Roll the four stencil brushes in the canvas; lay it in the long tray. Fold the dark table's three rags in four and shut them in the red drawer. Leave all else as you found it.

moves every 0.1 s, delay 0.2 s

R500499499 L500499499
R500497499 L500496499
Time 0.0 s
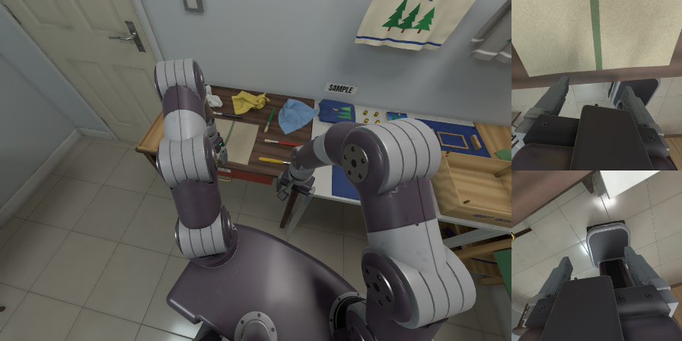C558 R536668329500600500590500455094e547553290 L458680377500600499589499455094e465563340 E528558

R501491499e500492500 L501490499e500491500
R501482498e500483500 L501481499e500483500
R500475499e500477499 L501474499e500477499
R500474499e500477498 L500474498e500477499
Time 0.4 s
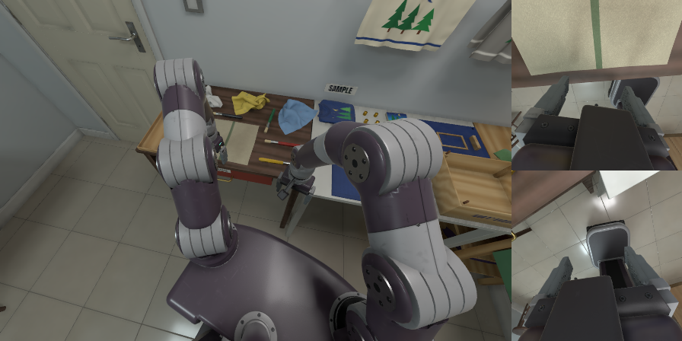C559 R536667329500600500590500455094e547554289 L458679377500600499589499455094e465564340 E528558

R500476499e500478499 L500476499e500478499
R501478498e500479500 L500478499e500480501
R501479499e500480501 L500479499e500480501
R501480499e500480501 L500480499e500481501
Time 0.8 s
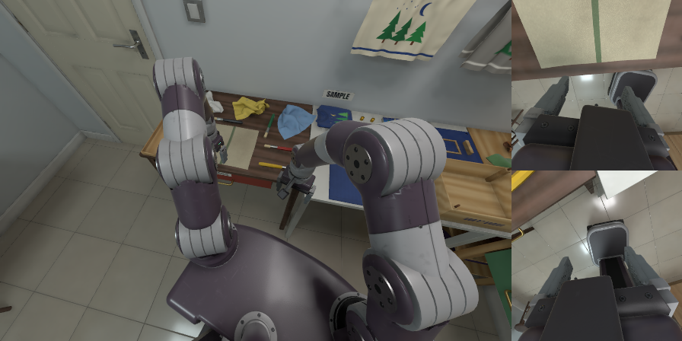C558 R536666329500600500590500455094e548553289 L458678377500600499589499455094e465563340 E528558

R500484499e499483503 L501484498e500484503
Re499490504 L501491499e500490503
hold
L500499499
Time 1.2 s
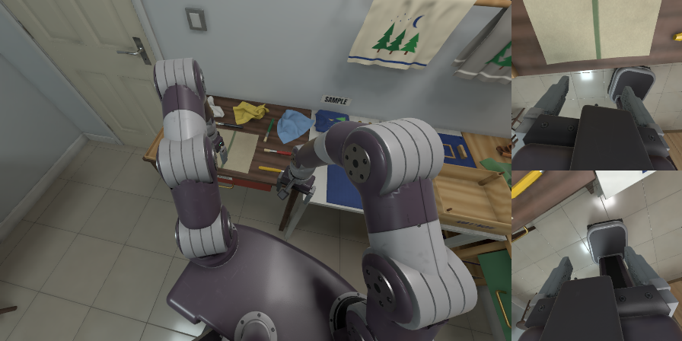C558 R536667329500600500590500455094e548554289 L458679377500600499589499455094e465564340 E528558

hold
R501498498
hold
B502504502
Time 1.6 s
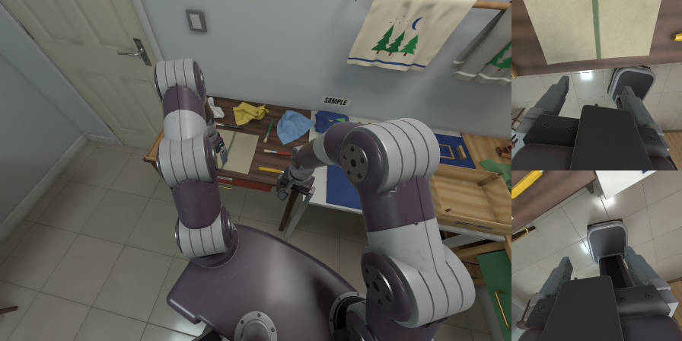C558 R536668329500600500590500455094e547553290 L457680377500600499589499455094e465563340 E528558

R500499499 B505513506
B508523511
B511533515
B515541519
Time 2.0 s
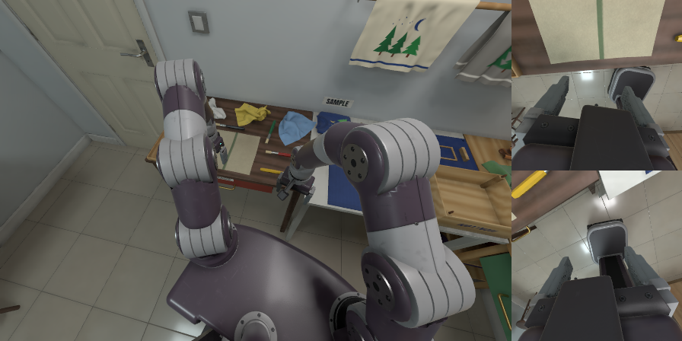C558 R535667330500600500590501455094e546553291 L457679378500600499589500455094e464563342 E528558

B518549523
B520556526
B521561528
B522565529
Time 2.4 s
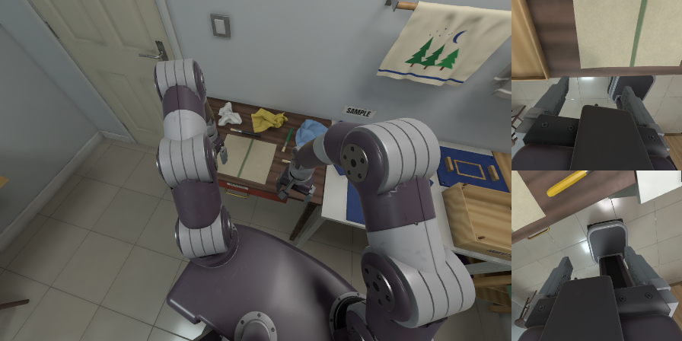C558 R536668330500600500590500455094e549553288 L457680377500600499589499455094e467563339 E528558

B522566530
B522566531
B522565531
B522562529
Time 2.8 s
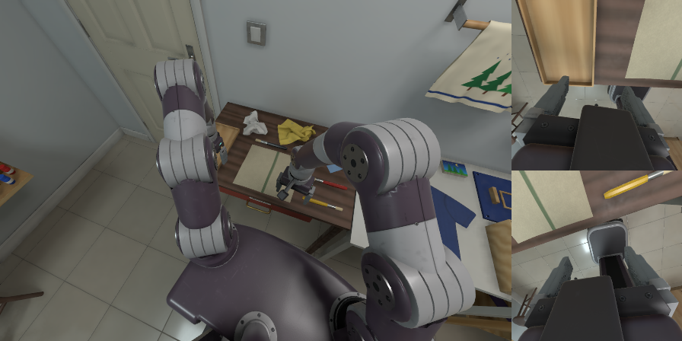C559 R536668329500600500590500455094e550553286 L457680377500600499589499455094e469563338 E528558

B520557526
B518551523
B516544520
B513535517
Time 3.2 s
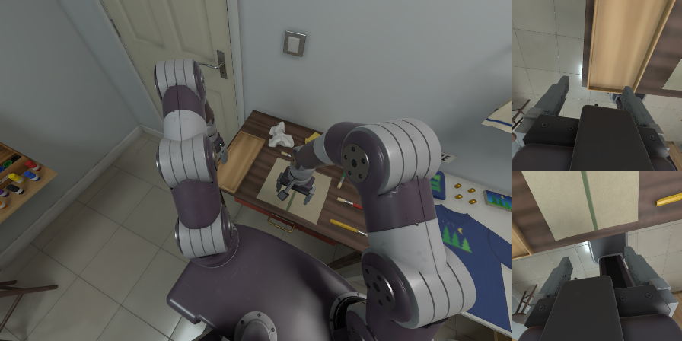C559 R536668329500600500590500455094e550553286 L458680376500600499589499455094e468563338 E528558

B509526513
B506516508
B502507503
hold
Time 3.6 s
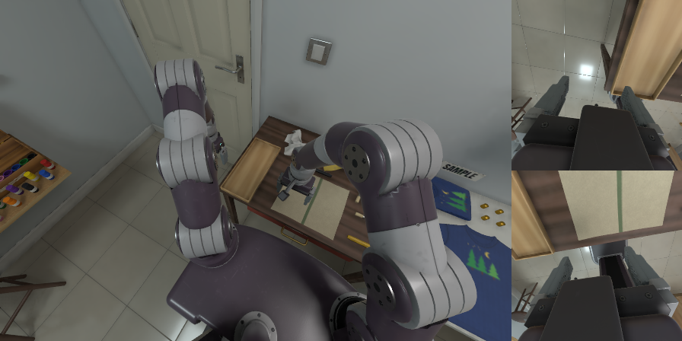C559 R537668328500600500590500455094e548553288 L458680376501600499589499455094e466563339 E528558

hold
hold
hold
hold
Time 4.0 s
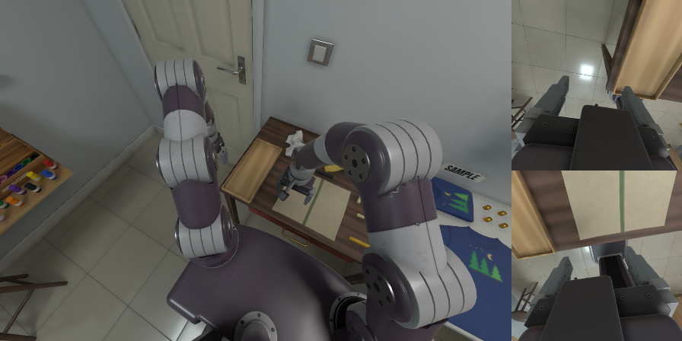C558 R536667329500600500590500455094e547553290 L457679377500600499589499455094e465563341 E528558

hold
hold
hold
E490500
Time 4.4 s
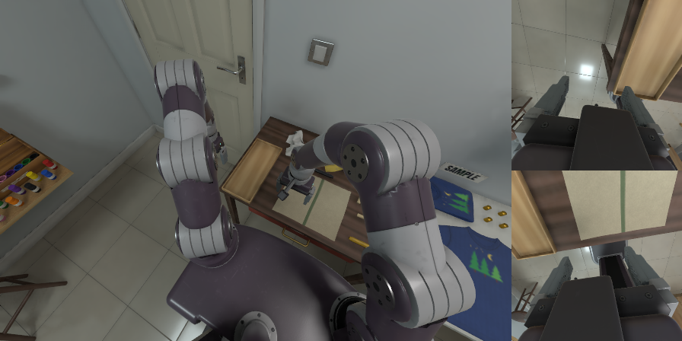C559 R536668329500600500590500455094e548553289 L458680377500600499589499455094e465563340 E528558

E465499
E433499
E408498
E403499
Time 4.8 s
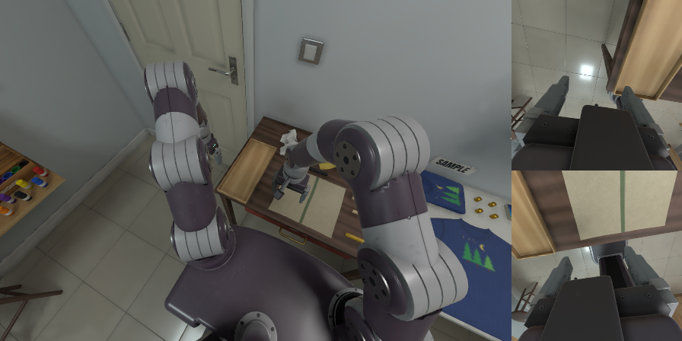C558 R532668330500600500591500459094e545553291 L452680375500600499591499459094e461563339 E526558

E420499
hold
hold
hold
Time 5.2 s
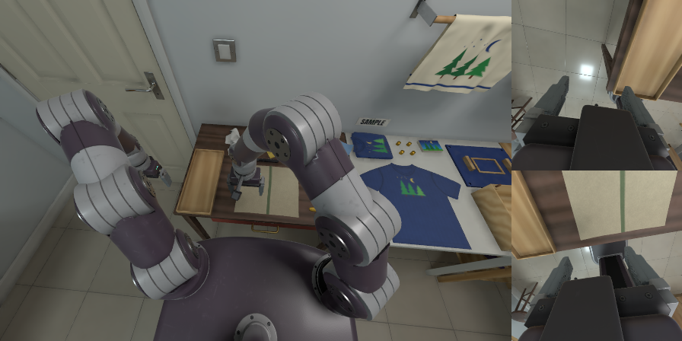C558 R491668333500600500600500498094e519553302 L400680342501600499600499498094e423563312 E503557

hold
hold
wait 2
R506500499500497500500
R512502499500494500495
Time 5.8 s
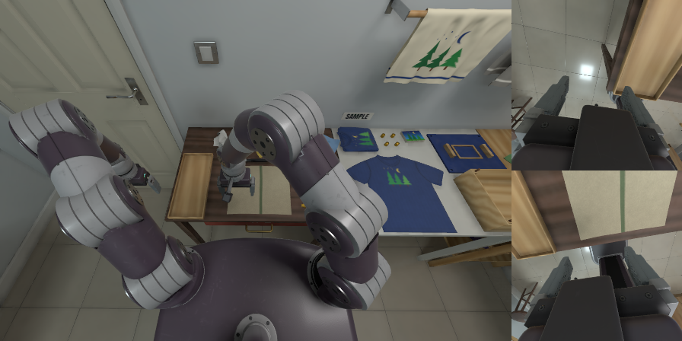C558 R487668332500600500600500503094e515553302 L395680337501600499600499503094e419563308 E500557

R519504500500490500500
R525505500500487500497
R530505500500485500500
R532505500500484500496
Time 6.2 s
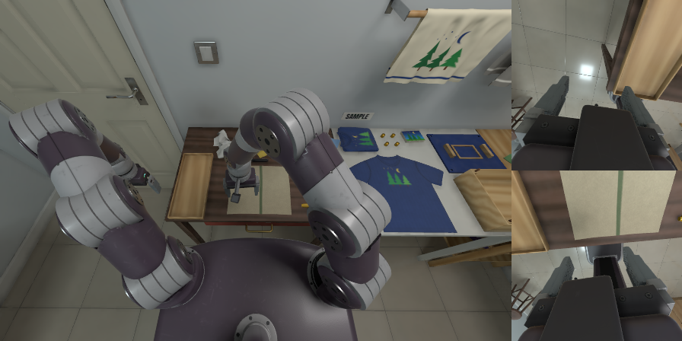C558 R492669332500600500599500514086e517553303 L395680337501600499600499503094e419563308 E500557

R533506500500483500500
R533506500500483500496
R533506500501483499500
R533506501501483499496
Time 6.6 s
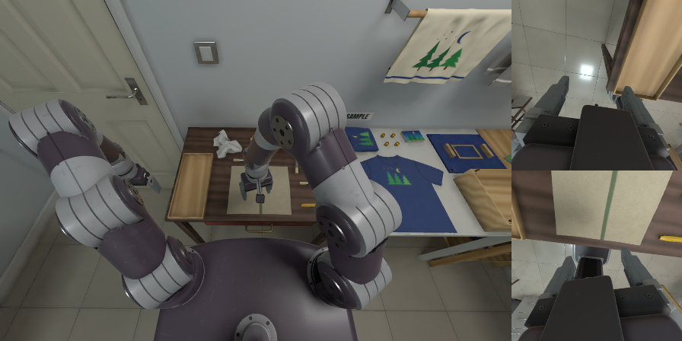C558 R505672333499600499593501537078e523552306 L395680337501600499600499503094e419563308 E500557

R532506500500483500500
R532506500500484500496
R533506500500484499500
R533507500500483499497
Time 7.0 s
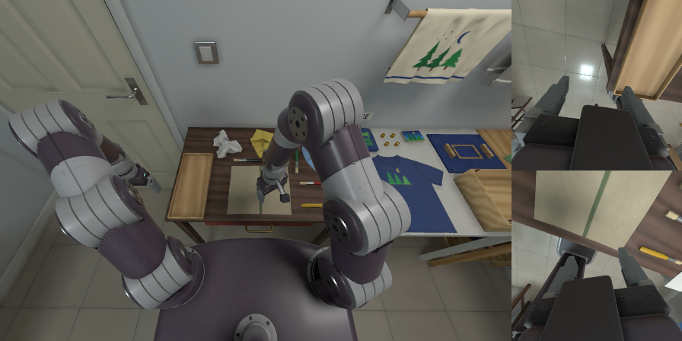C558 R518674334499600500581501559070e530552309 L395680337501600499600499503094e419563308 E500557

R533507501501483500500
R533506501501483500496
R533506500500483499500
R533506501500483499496
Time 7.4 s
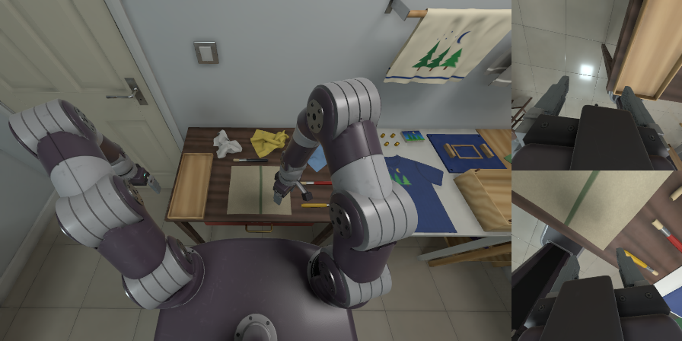C558 R531678335499600500565501576063e538554313 L395680337501600499600499503094e419563308 E500557

R533507501500483499500
R533506501501483499496
R533506500501483500500
R533506500500483500497
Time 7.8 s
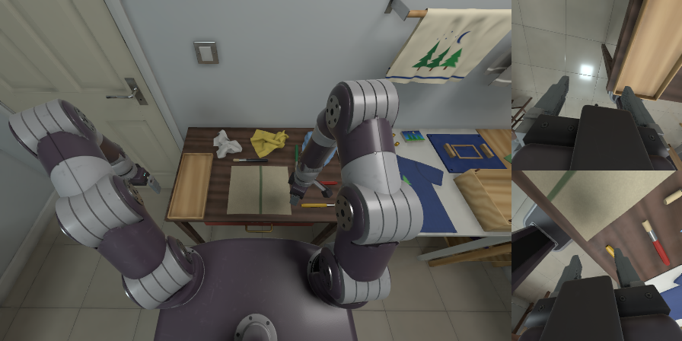C558 R545681336500600499544501590055e546556316 L395680337501600499600499503094e418563308 E500557

R533507501500483499500
R533507501500483499496
R531506501501484499500
R529505500501486499500
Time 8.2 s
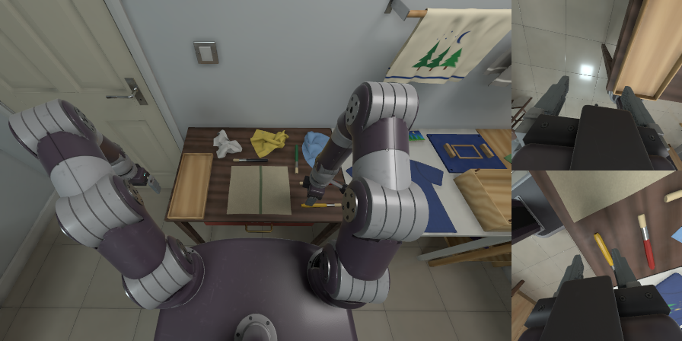C558 R556683336499600500523501597052e556558318 L395680337501600499600499503094e418563308 E500557

R522504500500489499500
R516502501500492500500
hold
R503500499
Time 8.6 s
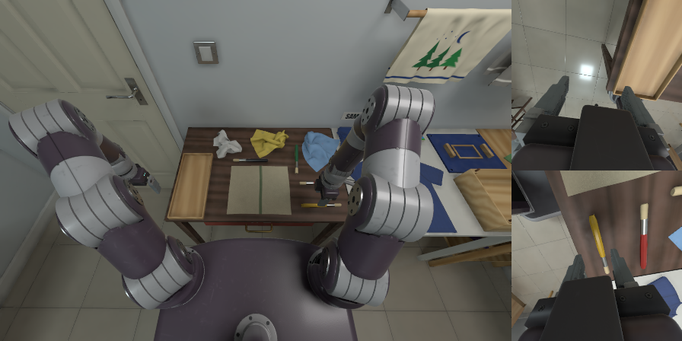C558 R568686337500600500501500600048e564560319 L394680337501600499600499503094e418563308 E500557

hold
hold
hold
hold
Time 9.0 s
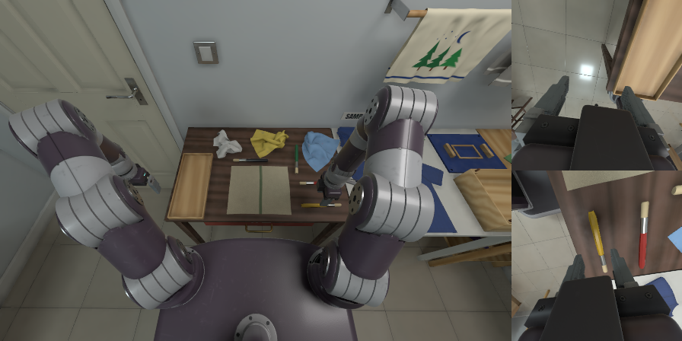C558 R570686337500600500499500600048e566561319 L395680337501600499600499503094e418563308 E500557

R501499499
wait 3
R501503499500499500500
R502508499500499500497
R504517499500499500500
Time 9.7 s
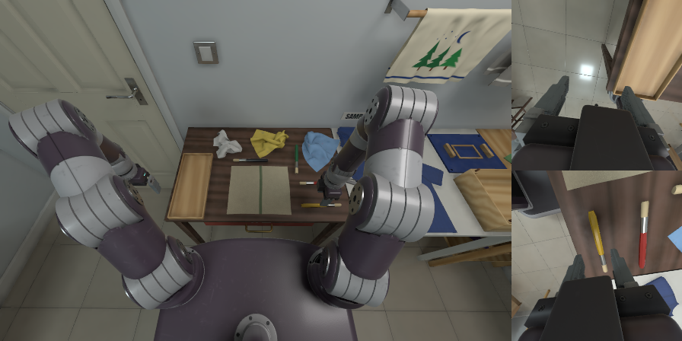C558 R570686337500600500499500600048e566561319 L395680337501600499600499503094e418563308 E500557

R505524499501499500500
R506528498501498500500
R506526499
R504520499
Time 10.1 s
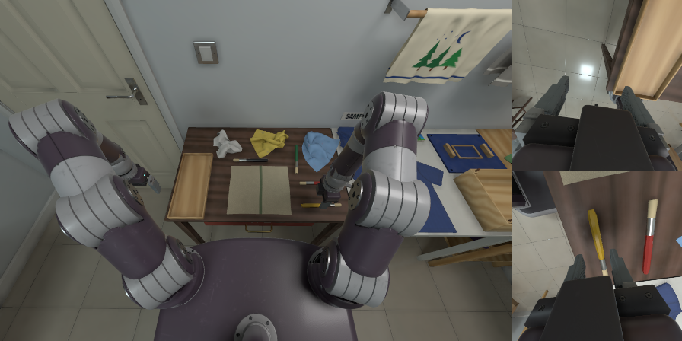C558 R571694337500600500497500600045e568567323 L395680337501600499600499503094e418563308 E500557

R502512499500499500500
R501505499500499500497
R501501499
hold
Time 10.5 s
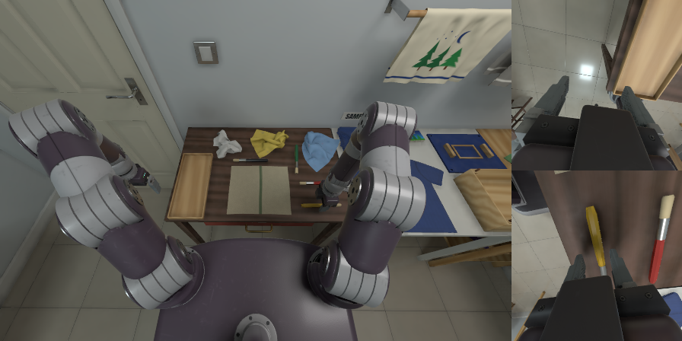C558 R572702337500600500496500600045e570575326 L394680337501600499600499503094e418563308 E500557

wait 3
R500501499
R500503499
R501505499
R501505499e502505507 Le500500499
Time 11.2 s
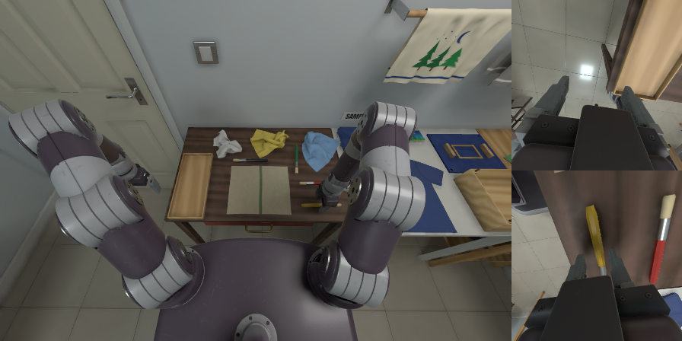C558 R573702337500600500495500600042e570575327 L395680337501600499600499503094e418563308 E500557

R500505499e501505507
R500505499e500505505
R500506500e500506503
R501505500e502505502
